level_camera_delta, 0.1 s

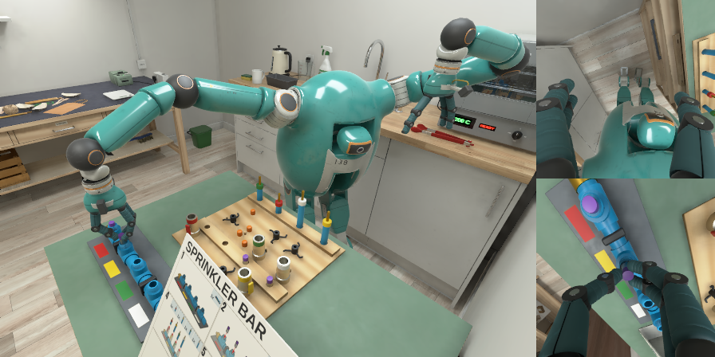R -380 530 556, 5 100 0, 95 -4 31, 5, tips 0 -11 145, 12 10 146, -12 11 146. L 460 304 775, 0 100 0, -94 0 -34, 126, tips 0 75 145, 12 -74 147, -12 -74 147. Base. Camera 635, 1 53 84, 100 -2 0

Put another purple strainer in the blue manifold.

R500509500500500500495t500506497i500495498m500494498 L500500500 B500500500
